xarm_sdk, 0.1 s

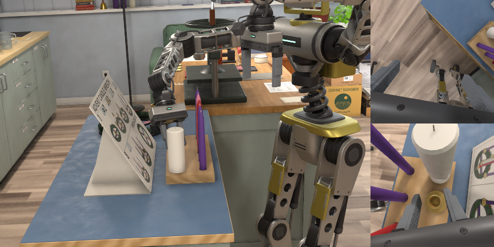R 538 -18 952, 7 57 -82, 99 -13 0, 40. L 458 306 1204, 0 0 -100, 0 -100 0, 110. Base. Camera 1261 1358 1507, -46 -83 -30, -87 49 -4
right.set_servo_cartesian([537.9, -18.2, 951.6, -180.0, -34.8, 82.7])
right.set_gripper_position(313)
left.set_servo_cartesian([457.5, 306.1, 1203.5, 180.0, 0.0, 0.0])
left.set_gripper_position(850)
base.move(0.0, 0.0, 0.0)

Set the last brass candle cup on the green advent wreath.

right.set_servo_cartesian([537.9, -18.2, 936.8, -180.0, -34.8, 82.7])
base.move(-0.1, -0.1, 0.0)
